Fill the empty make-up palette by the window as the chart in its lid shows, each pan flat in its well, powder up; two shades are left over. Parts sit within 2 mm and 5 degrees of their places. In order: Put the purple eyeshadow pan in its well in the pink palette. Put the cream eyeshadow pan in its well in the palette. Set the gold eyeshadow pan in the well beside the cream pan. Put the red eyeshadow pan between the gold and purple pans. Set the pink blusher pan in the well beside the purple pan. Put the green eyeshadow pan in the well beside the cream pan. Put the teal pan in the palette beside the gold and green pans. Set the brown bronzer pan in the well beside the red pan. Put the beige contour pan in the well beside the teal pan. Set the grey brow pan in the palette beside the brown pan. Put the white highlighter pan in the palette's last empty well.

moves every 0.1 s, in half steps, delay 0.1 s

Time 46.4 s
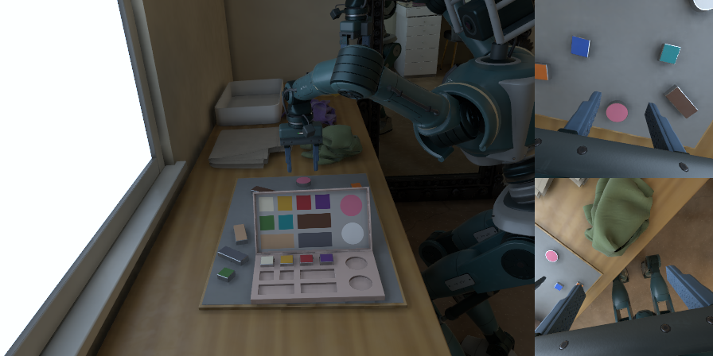C527 R560576581500600500564500576110e631534605 L513631521500600499400500503061e536549455

L500534545
L501524523e487512522
hold
hold
L498500500
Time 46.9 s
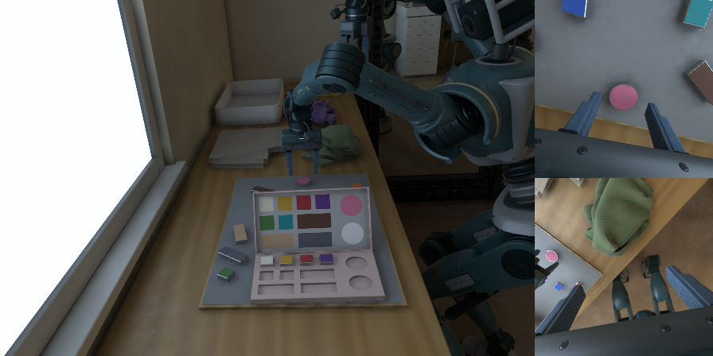C527 R560576581500600500564500576110e631534605 L514638532500600499400500503061e532551467

hold
L500506502
L500516502
L501528504
L502530502
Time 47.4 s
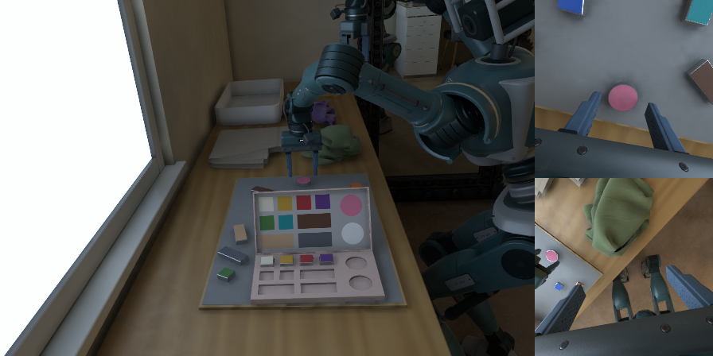C527 R560576581500600500564500576110e631534605 L514641532500600500400500503061e531551467

L500524500
L500516500
L500508500
L500504500
hold
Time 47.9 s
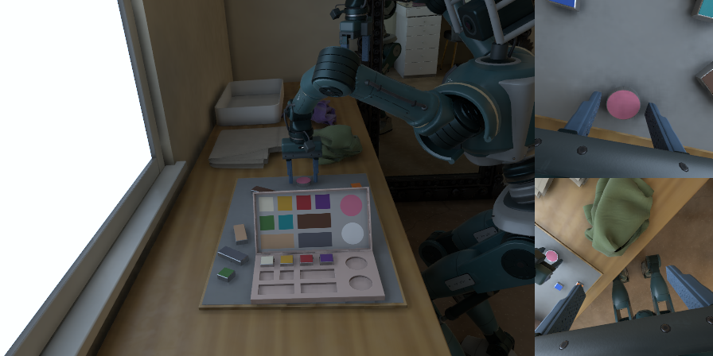C527 R560576581500600500564500576110e631534605 L514645532500600500400500503061e530553469

L500500500502500500480
hold
hold
hold
hold
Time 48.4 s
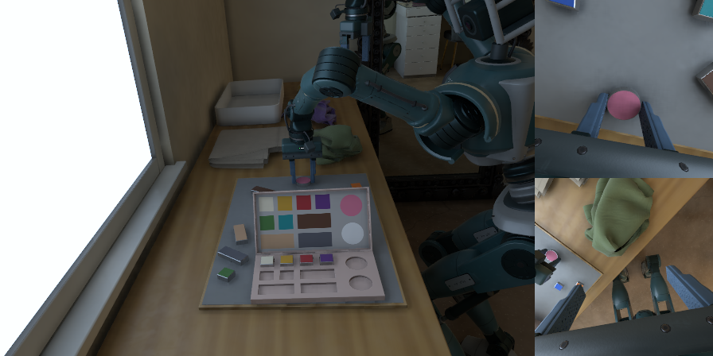C527 R560576581500600500564500576110e631534605 L514645532500600500400500503043e530553469

hold
L500496500
L500482500
L501464494
L503446476
L504436454
L507436432
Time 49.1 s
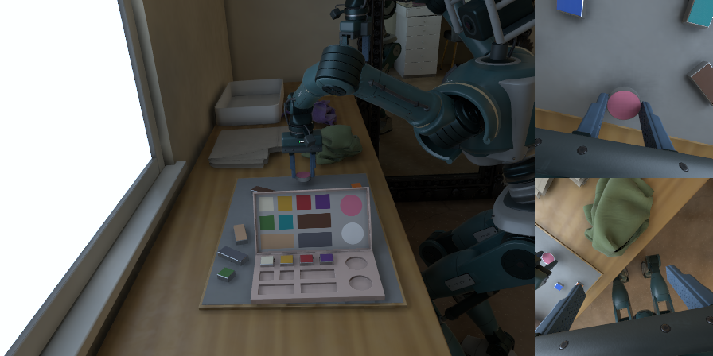C527 R560576581500600500564500576110e631534605 L514639530499600500400499503043e532551465

L509442416
L511446408
L511448406
L511448406
L510452412
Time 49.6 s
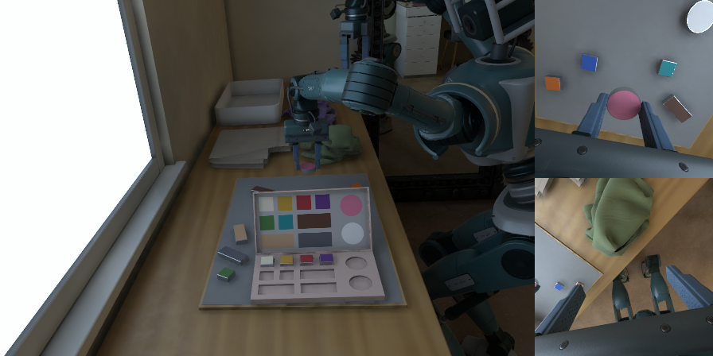C527 R560576581500600500564500576110e631534605 L516623509499600501400499503043e542556439

L508460428e522576439
L507468442
L504470446496500499500e513554470
L505470444496502499500e533508471
L506470436e561462467
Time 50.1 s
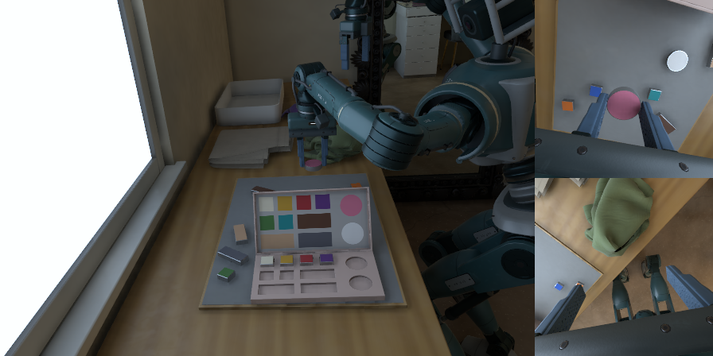C527 R560576581500600500564500576110e631534605 L519613491500600501400500503043e548574423

L508470428e576450464
L508474418
L510480404
L511492396
L512504392
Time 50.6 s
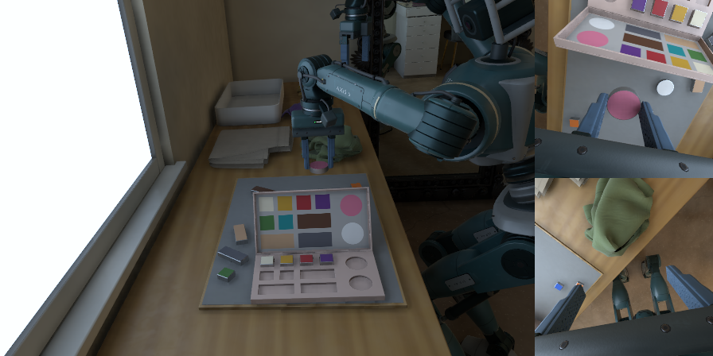C527 R560576581500600500564500576110e631534605 L520606472500600500400500504043e567565414

L511520396
L512534400
L518550410e570518483
L524564419e563526486
L533578438498500500500e558524491
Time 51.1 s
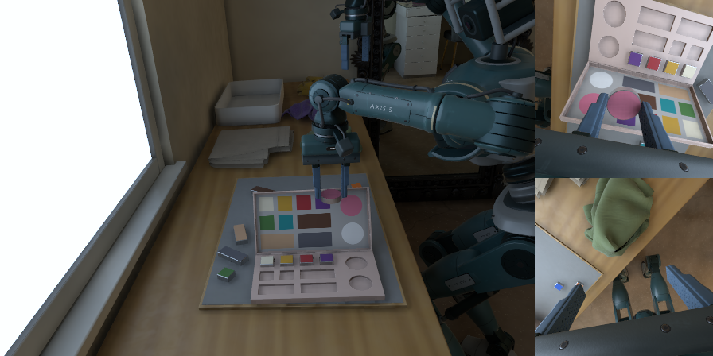C527 R560576581500600500564500576110e631534605 L524613445500600501400500504043e589566408

L537586455e555518494
L535586471e542514497
L529578480e529512498
L521562488
L512540494
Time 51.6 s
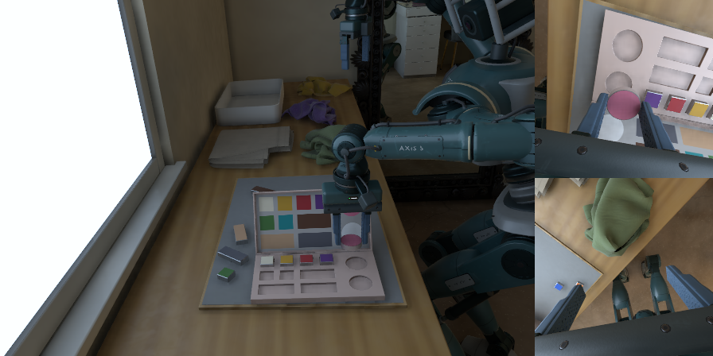C527 R560576581500600500564500576110e631534605 L532634434500600500400500503043e601571407

L504518499
L500506500
hold
hold
L503500497
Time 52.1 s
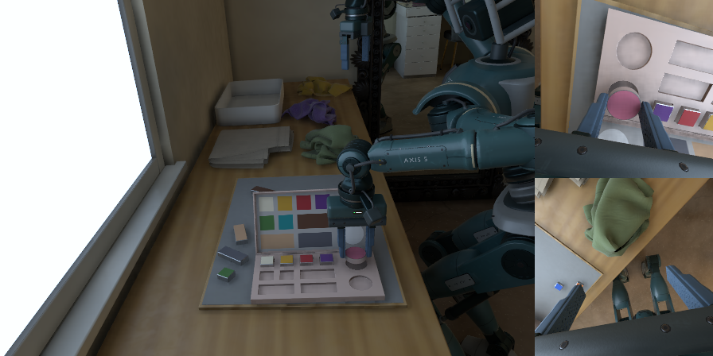C527 R560576581500600500564500576110e631534605 L534640433500600500400500503043e602571406

L504504493
L503508495
L500510498
L500512502
L500512502
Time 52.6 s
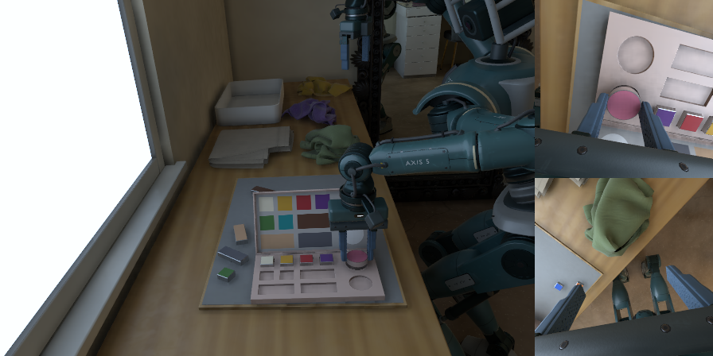C527 R560576581500600500564500576110e631534605 L534642432500600500400500503043e603571406

L500512500
L500510498
hold
L500502500
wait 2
L500500500500500500504
